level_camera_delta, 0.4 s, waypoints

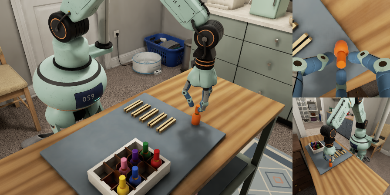R 188 492 700, 0 100 0, 93 0 -36, 27, tips 0 -21 147, 19 11 147, -18 11 147. Base. Camera 586, 1 55 83, 100 -1 0

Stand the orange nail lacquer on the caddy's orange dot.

R500504500500500500473t500509500i490495499m507495500 B500500500
